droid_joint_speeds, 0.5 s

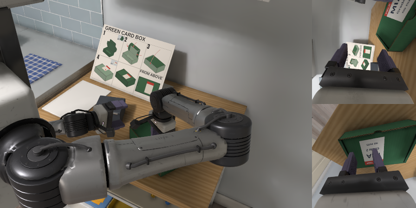R joints 89 30 -111 103 85 -69 -94, 493 -110 131, 0 1 -100, 20 98 1, 42. L joints 9 20 -52 128 -40 -60 -37, 436 41 176, 97 -20 -14, -14 3 -99, 80. Torso joints 436. Base. Camera -54 -564 838, 59 52 -62, 70 -71 7

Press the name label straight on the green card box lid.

[0.24, 0.48, 0.00, 0.31, 0.13, -0.14, -0.22, 0.15, 0.00, 0.00, 0.00, -0.01, -0.01, 0.01, 0.01, 0.15, 0.004, 0.000, 0.000, 0.000]
